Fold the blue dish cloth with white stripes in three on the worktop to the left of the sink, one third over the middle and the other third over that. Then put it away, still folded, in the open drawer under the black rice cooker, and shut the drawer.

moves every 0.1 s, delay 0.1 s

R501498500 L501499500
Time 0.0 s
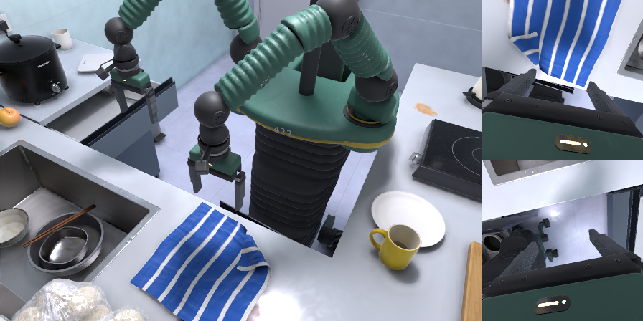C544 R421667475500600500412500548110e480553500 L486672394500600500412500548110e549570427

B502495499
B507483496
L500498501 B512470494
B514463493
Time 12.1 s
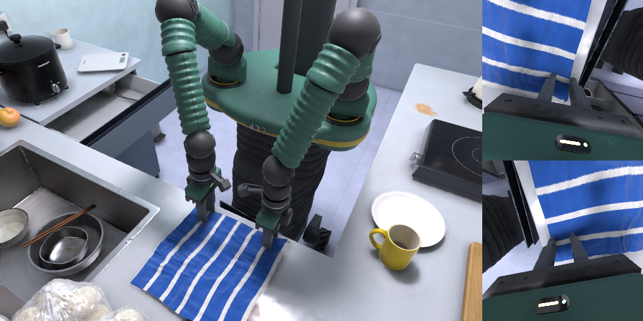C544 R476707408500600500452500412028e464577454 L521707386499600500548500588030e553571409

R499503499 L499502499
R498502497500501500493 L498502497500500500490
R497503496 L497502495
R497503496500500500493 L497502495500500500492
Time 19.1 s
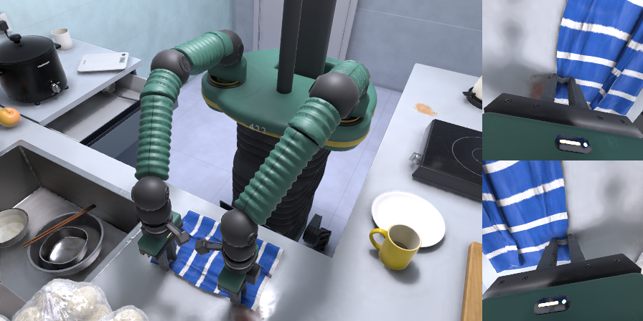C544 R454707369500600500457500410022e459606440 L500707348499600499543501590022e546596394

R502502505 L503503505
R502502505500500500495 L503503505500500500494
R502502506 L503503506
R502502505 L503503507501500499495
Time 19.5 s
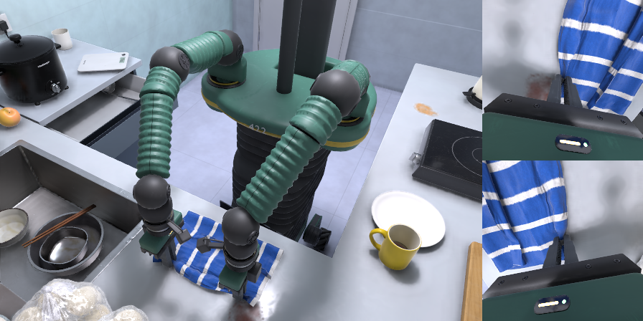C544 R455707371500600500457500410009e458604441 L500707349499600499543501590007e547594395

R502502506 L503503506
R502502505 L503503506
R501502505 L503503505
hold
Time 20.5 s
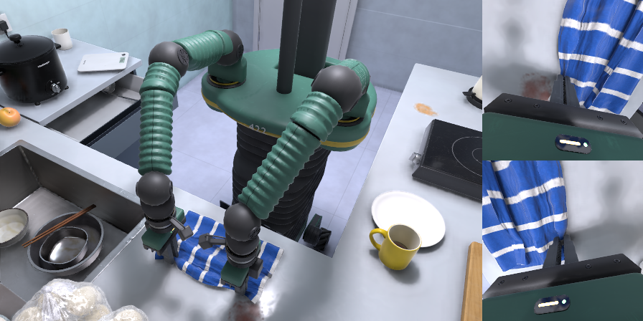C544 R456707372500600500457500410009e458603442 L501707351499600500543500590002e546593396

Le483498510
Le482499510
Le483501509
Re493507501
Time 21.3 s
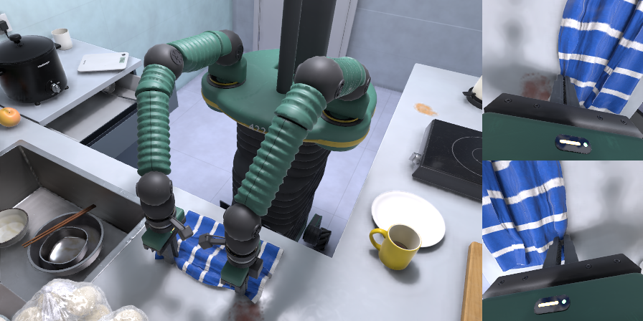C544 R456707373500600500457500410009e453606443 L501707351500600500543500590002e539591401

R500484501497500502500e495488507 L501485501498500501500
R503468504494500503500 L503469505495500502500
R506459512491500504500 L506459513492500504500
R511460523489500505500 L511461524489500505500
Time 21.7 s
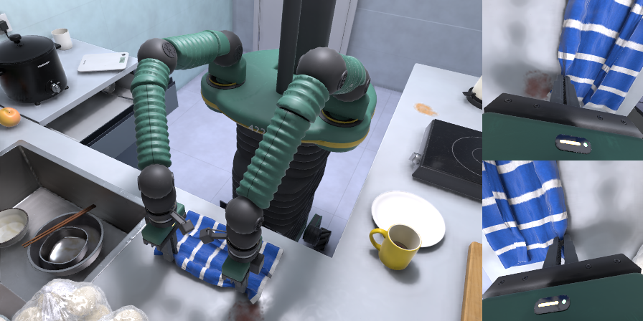C544 R456699373497600494457493410009e451593450 L502699352497600494543506590002e542579407

R515470533488500506500 L516470533488500506500
R517485538487500507500 L519485538486500506500
R517499538486500507500 L518499539486500506500
R515510532488500505500e531474511 L515510532488500505500
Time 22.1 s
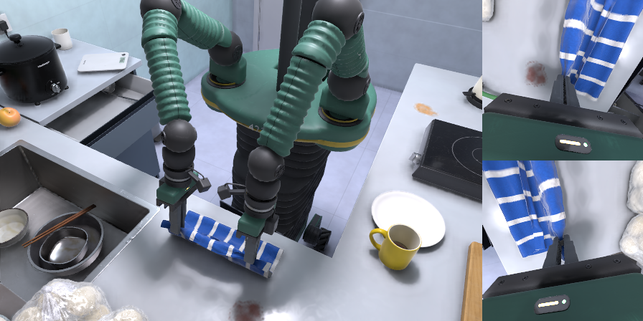C544 R462689386487596475459471413009e461570462 L508689365488596475541528587002e547562425

R512516525491500504500e529487500 L512516524491500504500
R509520520493500504500e525497493 L509519519492500504500
R508521518493500503500e509505490 L507521516492500504500e470512510
R507522516493500503506 L507520514492500503513e472515503
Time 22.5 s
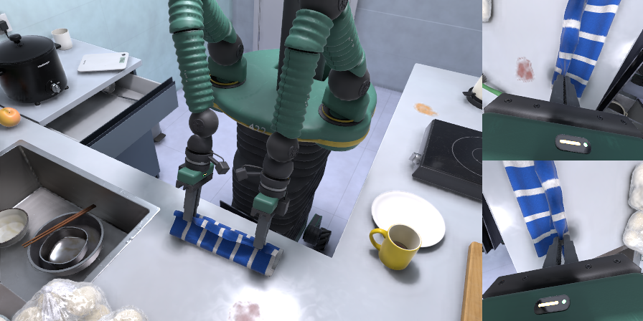C544 R467696397481590462462457418009e470568461 L513696375481591462539542582002e537564432

R506516509498500500500 L505515510497500500500
R503510504504500497522 L502510505504500498524
R500505501509501496500e511500496 L500506501509500496500
R500501498511501496500e508501497 L501502499511500495500
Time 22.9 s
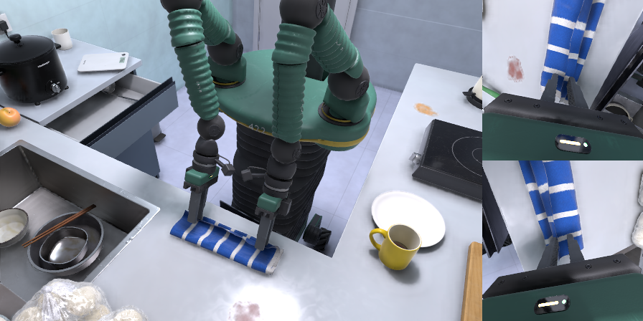C544 R468703400482591462461458418034e469571458 L514703379481591462539542582034e534567429

R501498498512500495505 L501499500513500494505
R504499506514500493500 L504498506515500493500
R507500514516500491500 L506499513516500492500
R510502519516499491500 L508500518516500493500
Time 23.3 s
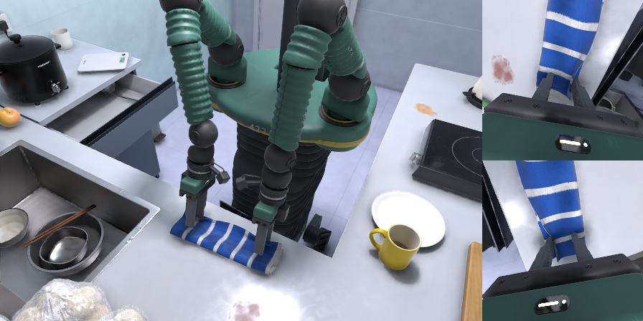C544 R469703401489597480458478412040e461574459 L516703380491598480542522588040e543567421

R510504521514499492500 L509503520514500494500
R509507518511500494500 L508507517511500495500
R506508512507500497500 L505509513507500497500
R503505506503500499500 L502505506503500499500
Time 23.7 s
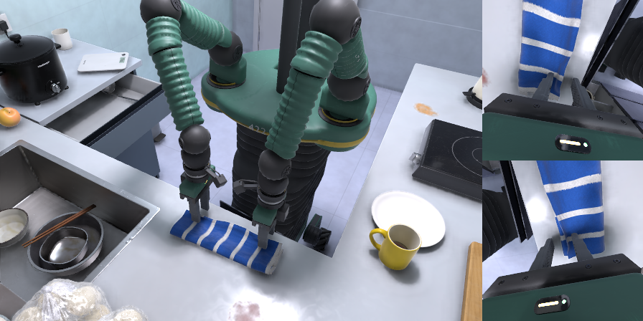C544 R473706408499600499457499410040e453580458 L519706387499600499543501590040e545569415

R501497503 L502497503
R501485502 L502485502
R500478502500502500500 L501478503
R499480500500508500500 L501476502
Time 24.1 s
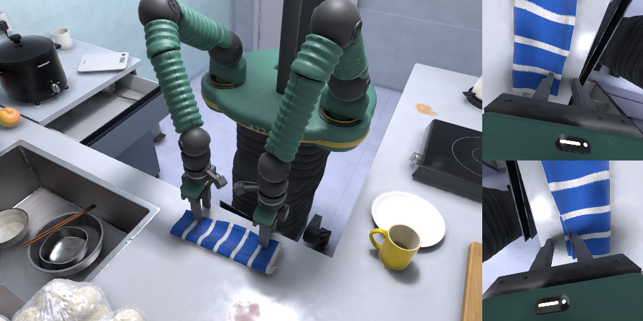C544 R473703409500600500457500410040e454577460 L519703388500600500543500590040e548566418

R497485498500513500500 L500479501
R497489496500517500500 L500483500
R496491496500519500500 L501485500
R496492497500519500500 L501485500
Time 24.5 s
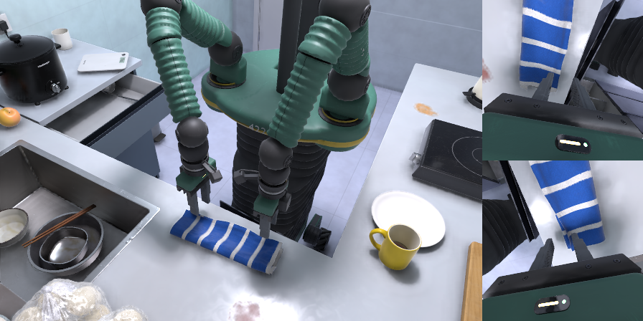C544 R472697408500600500439500421040e455574462 L519695388500600500543500590040e551562422

R496492497500519500500 L501485501
R496493496500519500500 L501485501
R496494496500519500500 L502486500
R496495496500519500500 L503486499
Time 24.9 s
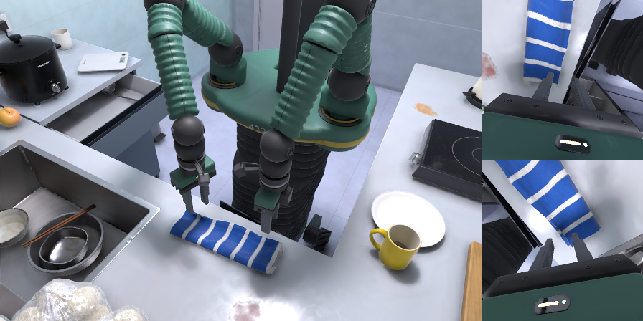C544 R470695406500600500419500441040e457573462 L520689388500600500543500590040e554560425

R497496496500519500503 L504486499500500500507
R497497496499519500500 L505487499
R498498496499519500500 L506488499500500500509
R497499496500519500500 L506489498
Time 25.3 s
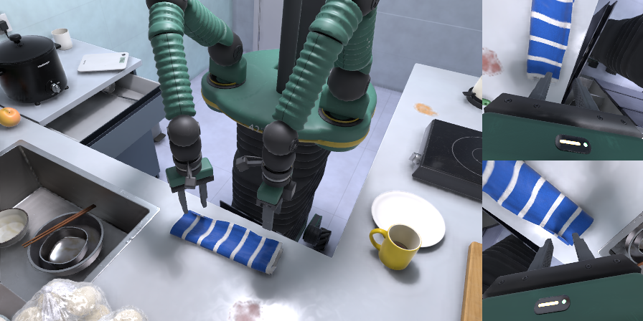C544 R468694404500600500406500466043e459573461 L521684387500600500543500590053e557557428

R497500496500519500500 L507489498500500500508
R497501496500519500500 L507489497
R498501496500519500504 L508489497500500500508
R498501496500519500500 L509489497
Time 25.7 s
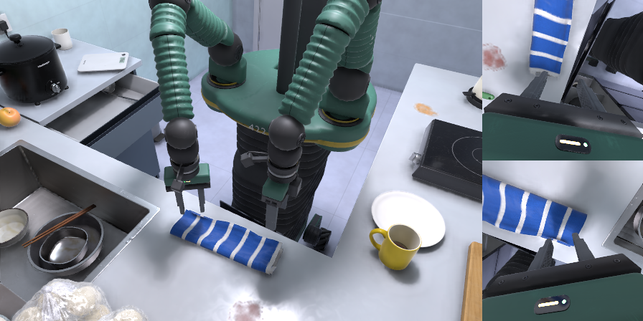C544 R467694402500600500400500494043e461573459 L524680386499600500543500590070e559556430

R498502496500519501505 L509489497500500500508
R498503496500519501500 L509490497
R498502495499518500500 L508489497500500500508
R498502496499518500500 L508489497
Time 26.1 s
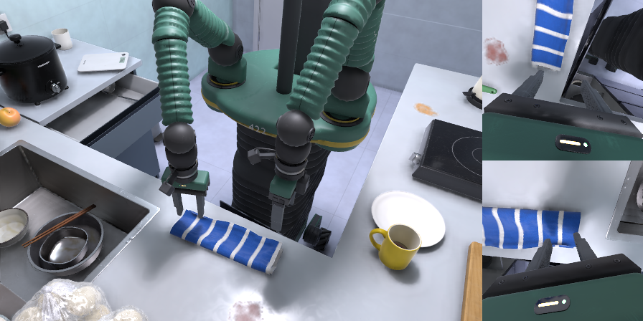C544 R466696400500600501403499523048e463575457 L528676384499600500543500590086e562554432

R498501497500516500500 L508491498
R498500498500511500500 L506493498
R500500499500506500503 L503495499
R500500501500503500500
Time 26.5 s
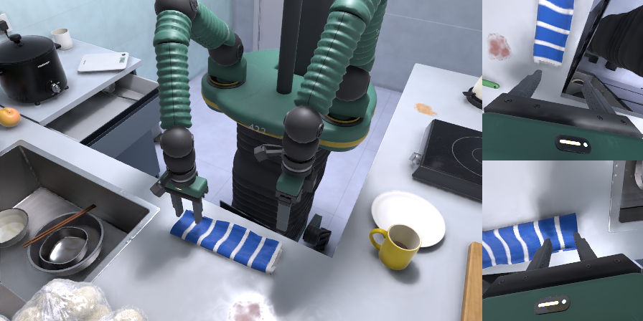C544 R465697398500600500409500542049e464575455 L530673383499600500543500590088e563554434

R500499501 L501499501500500499503
hold
R500498501
hold
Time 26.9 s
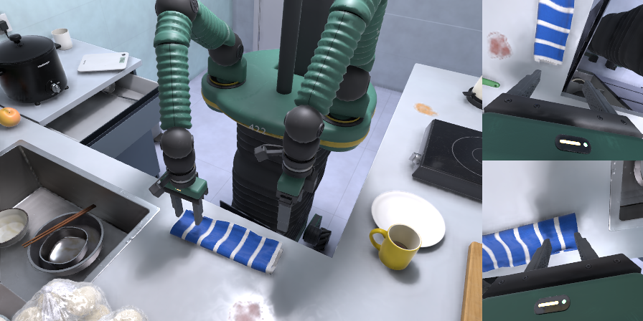C544 R465697398500600500410500543051e464575455 L531673383500600500543500590091e563554433

hold
R500499502500497500500 L499500502
R500499502500493500497 L498502502500500500493
R500499503500488500500 L497506501
R501500504500484500500 L496508501500500500496
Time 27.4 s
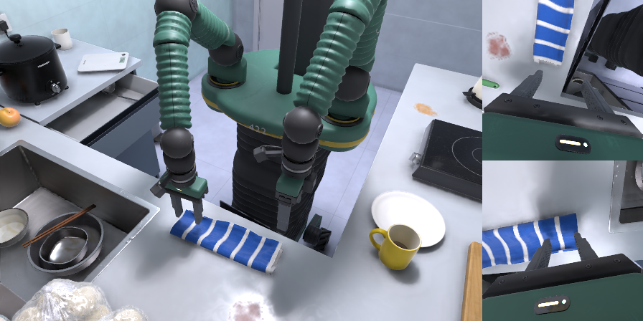C544 R465697398500600501406500534048e463576456 L530674383500600500543500590084e562554432

R501500504500483500500e491502502 L496509501
R501499504500482500500 L496509502500500501495
R501499504500482500500 L496509502
R501500505500482500500 L496509502499500500496
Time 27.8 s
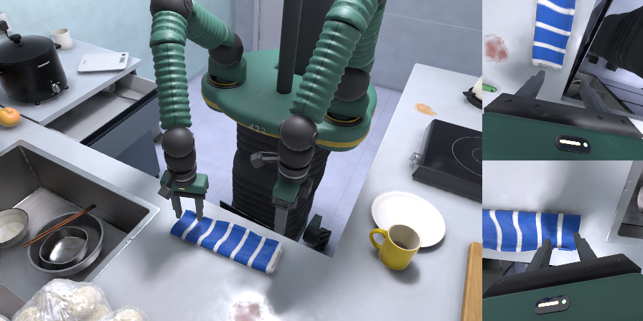C544 R466697400500600501400500508048e461576457 L528679383499600501543500590075e561556429

R501500505500482500497 L496509502
R501500504499482500500 L496509501500500500495
R500500504500482500500 L496510501
R500499504500482500500 L496509501500500500496
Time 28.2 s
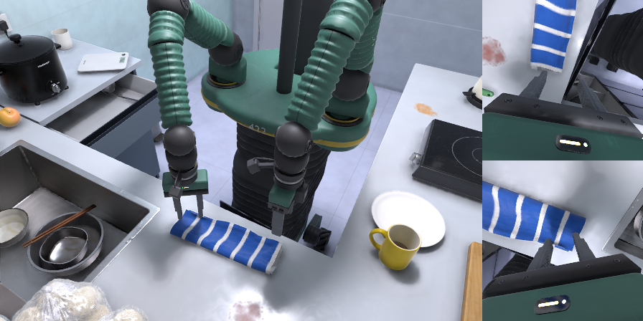C544 R466698401500600500402500481045e459576458 L526683383500600500543500590066e558558426

R501499504500482500500 L496509502
R501500504500482500500 L496509502499499500495
R501500504500482500497 L496510502
R500500504500482500500 L496509502500500500496
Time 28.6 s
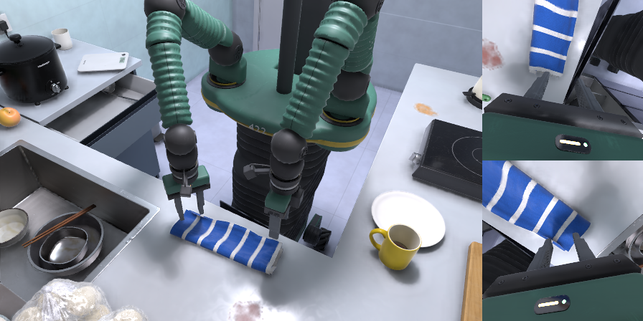C544 R466698402500600500410500456042e456576459 L525688383500600500542500591057e556560423

R501499504500482500500 L496509501
R501499504500482500500 L496509501500500501495
R500500505500482500500 L496509501
R501500505500482500500 L496509502500500500496
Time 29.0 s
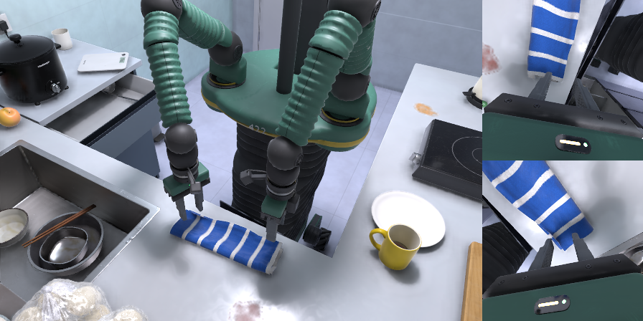C544 R466699404500600500428500431042e454577460 L522693384499600500543500591044e554562420

R501500504500482500497 L496509501
R501500504500482500500 L496509501499500500496
R501500504500483500500 L496509501
R501499504500484500500 L497508502
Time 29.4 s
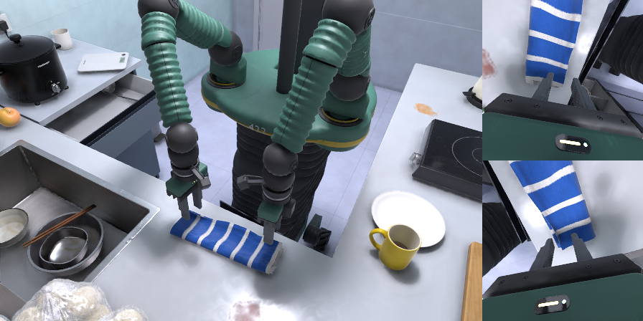C544 R466699405500600500446500416039e452577460 L521697384500600500543500590040e551565418

R501499503500488500500 L498506501
R500499502500492500500 L498503501500500500500
hold
hold
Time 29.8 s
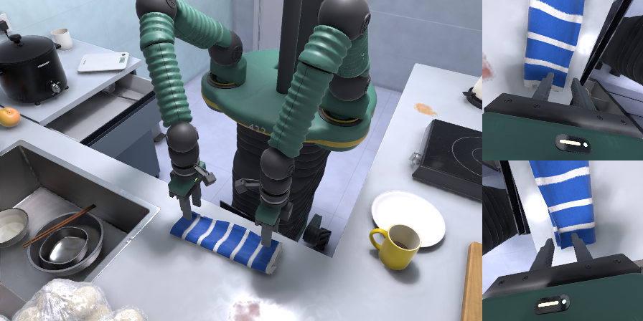C544 R466699406500600500458500409039e451578461 L520699384500600500542500591040e549566417

L501499501
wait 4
R501499500
Re496504500
hold
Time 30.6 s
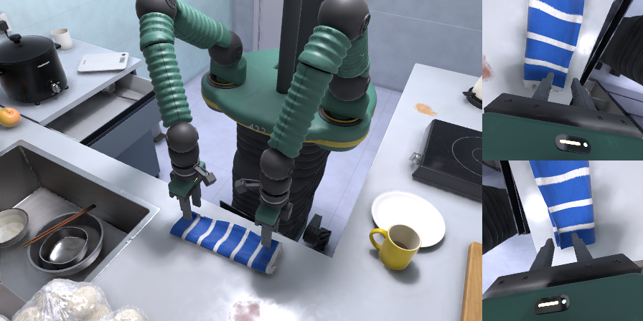C544 R467699405500600500457500410039e451578461 L520700384500600500542500591040e549566417

hold
hold
R500501501501500499497 L501501500502500500497
R499504501503500498495 L502504500503500499500
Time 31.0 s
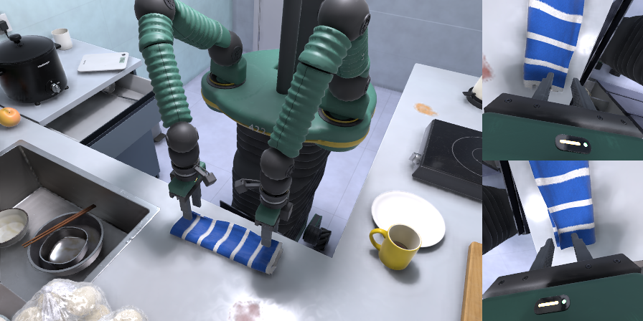C544 R467700406500600501457501410036e450579461 L520700384500600501543499590040e550567416

R499508501505500498500 L502507500504500498500
R499510501505500498500 L502510501505500498497
R499509501503500498500 L501510501504500498500
R500508501 L501508501
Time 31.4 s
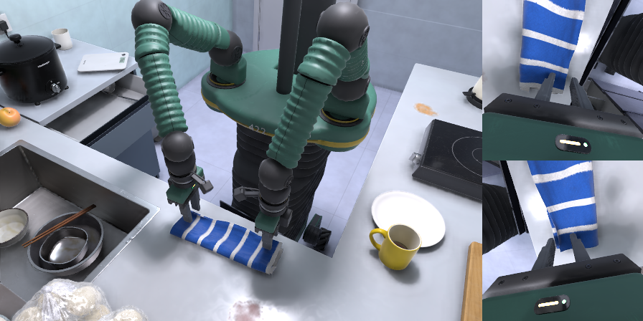C544 R466704406503600507458508410034e448584458 L521704384503600508542492590034e548571412

R500505501501500500500 L500504501
R501502501 L501502501500500500500
R501500501
hold
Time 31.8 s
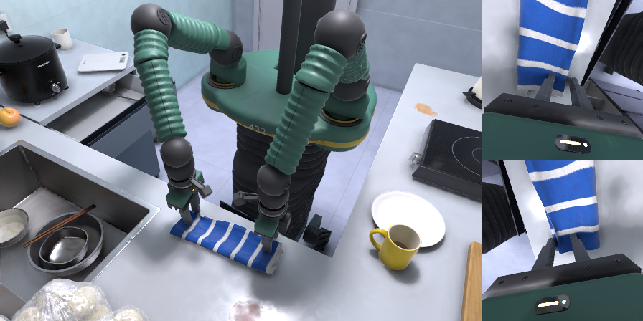C544 R466706406503600508457509410034e448586457 L521706384503600508542491590034e548572410

L500499501
hold
R500499501500500500493 L500499501500500500493
R500499499502500499500 L500499499502500499500
R499499498503500498488 L499499498503500498489
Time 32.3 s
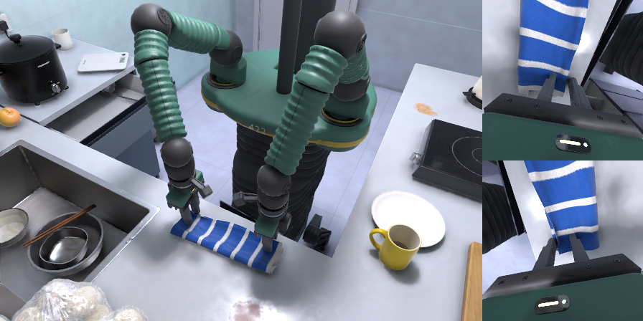C544 R466706405504600509458510410027e447587456 L521706383504600509542490590027e547573410

R498499497504500498500 L498499497504500498500
R498499496504500498490 L498498496504500498491
R498499496503500498500 L498498496504500499500
R498499497503500499495 L498499497503500499495
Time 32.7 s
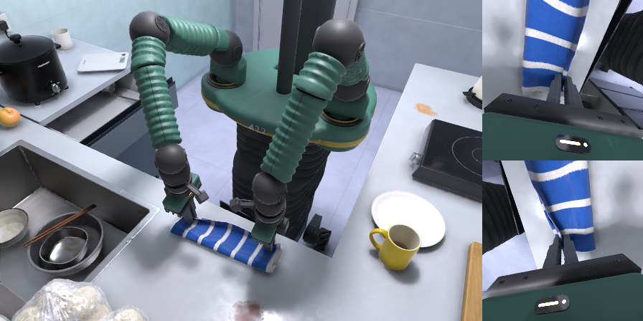C544 R465706403507599515458516411008e446591455 L520706382507599515542484589009e547576407

R498500496 L498500496501500499495
R499501497 L498500496
R499500498
hold
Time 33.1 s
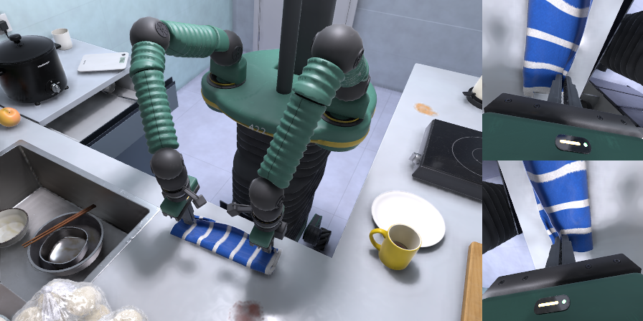C544 R464706402507598516458518411002e446593453 L519706380507598516542482589007e546578406

R499500500
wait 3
R499496500 L499495498
R499491498 L499490496
R498483495 L497483492
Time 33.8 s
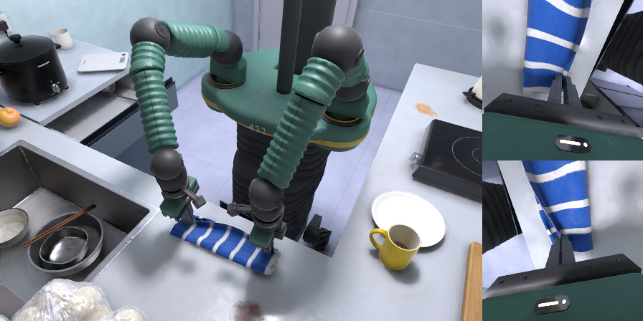C544 R464705402507598516458518411002e447592453 L519705379507598516542482589007e547577406

R496476492 L495476488
R493475485 L491473480
R489478477 L487475472
R486486471 L484484465
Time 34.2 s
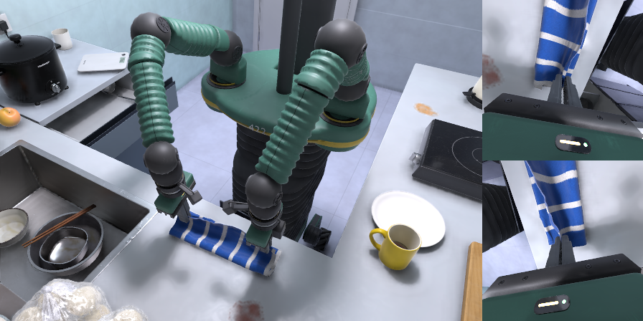C544 R462696396507598516458517411002e448591453 L516695372507599516542483589007e547577406

R484495467 L483494461
R484504466499500501500 L482505461499500501500
R485511467498500501500 L483513464498500501500
R487517473497500501500 L487520472497500501500
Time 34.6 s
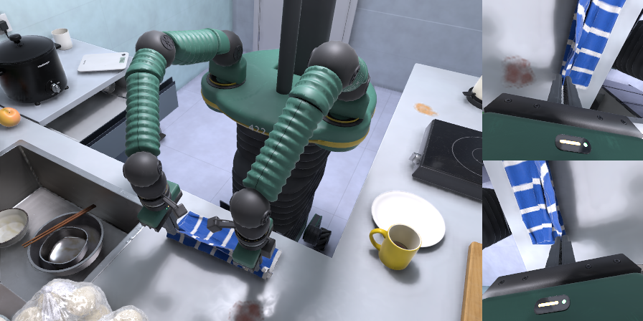C544 R455695382507598516458517411002e452604444 L508695356507599516542483589007e543589399

R490521480497500502511 L490523479497500501506
R494517489497500502500 L494518488497500502500
R498510495496500502526 L497511496496500502519
R500504500496500502500 L500504501495500502500
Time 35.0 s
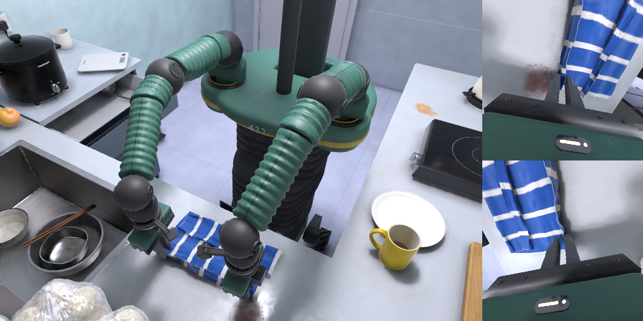C544 R451703374506599513458514410020e454612441 L504703347505599513542486590020e541598396

R501500503496500502513 L500500503495500502513
R498499498495500502500 L498499497495500502500
R494499490494500502500 L495499489495500502500
R492501483495500502500 L492501483495500503500
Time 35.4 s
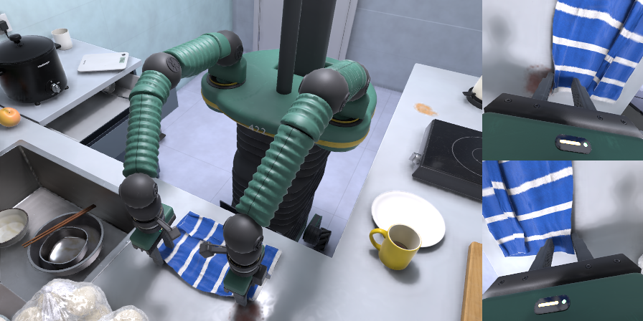C544 R451704373503600506458507410040e453609442 L504704346503600506542494590040e541595397

R491502481496500502500 L491503481496500503500
R493505485497500502500 L493505485497500502500
R495507490 L495507490
R499505496
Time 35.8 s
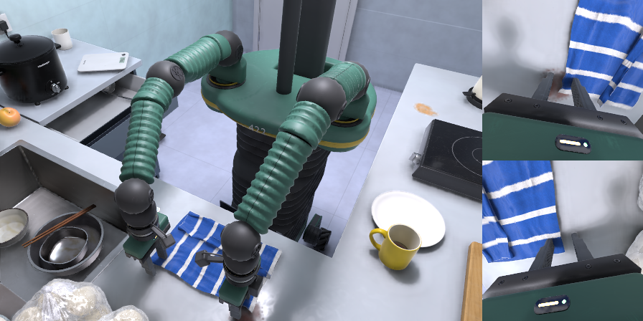C544 R447706365500600501457501410040e456616439 L500706339500600501543499591040e540601395

R500499500 L500499500499500500500
R500487502499500500500 L501488501
R501476504499500500494 L502476504500500500494
R508474517e486467515 L508474517500500500500
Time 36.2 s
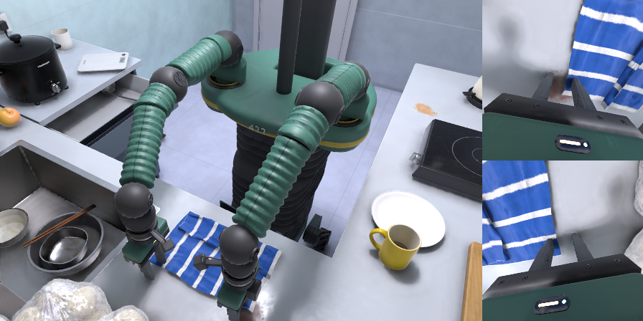C544 R447704364500600501457500410038e456613440 L500704338500600500543500590039e541598396

R516479533500500500492 L515479533500500500491
R519486543 L519486542
R520492546500500500490 L520492545500500500491
R521498546 L520498545
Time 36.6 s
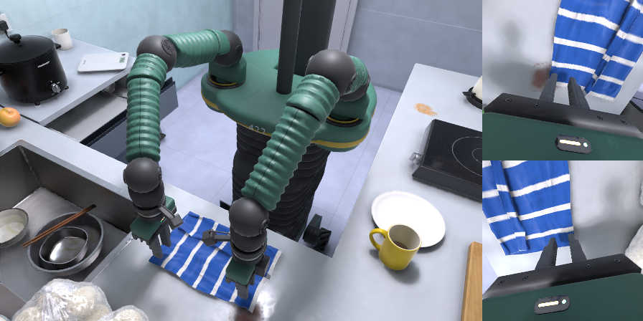C544 R453697378499600500457499410019e449593451 L506697352499600500542501591018e546581404

R521502545501500499493 L520502544501500500493e504476519
R521503544 L520504542e503481517
R519503541 L519503539e504484515
R514502532 L514501530e504489510
